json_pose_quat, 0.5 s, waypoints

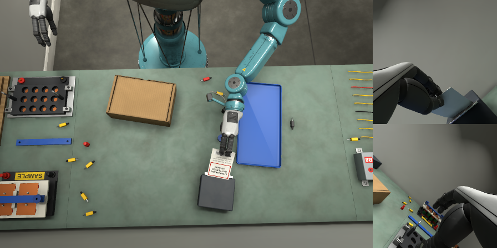R 414 -290 193, 54 20 -82, 77 28 57, 76, tips 15 1 124, 21 92 125, 4 92 125. L 641 396 149, 76 10 -64, -64 -9 -77, 0, tips 15 -41 124, 22 -50 125, 4 -52 125. Base. Camera 791 307 1007, -24 -6 -97, -26 96 0
{"right": {"position": [0.414, -0.290, 0.193], "rotation": [0.170, 0.546, 0.782, 0.248], "gripper": 0.076, "thumb": [0.015, 0.001, 0.124], "index": [0.021, 0.092, 0.125], "middle": [0.004, 0.092, 0.125]}, "left": {"position": [0.641, 0.396, 0.149], "rotation": [0.318, -0.682, 0.597, -0.278], "gripper": 0.000, "thumb": [0.015, -0.041, 0.124], "index": [0.022, -0.050, 0.125], "middle": [0.004, -0.052, 0.125]}, "base": [0.000, 0.000, 0.000]}

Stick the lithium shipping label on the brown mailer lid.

{"right": {"position": [0.414, -0.290, 0.192], "thumb": [0.015, 0.002, 0.124]}, "left": {"position": [0.631, 0.394, 0.165], "rotation": [0.317, -0.682, 0.598, -0.278], "thumb": [0.018, -0.061, 0.115], "index": [0.019, -0.036, 0.118], "middle": [0.004, -0.046, 0.122]}}
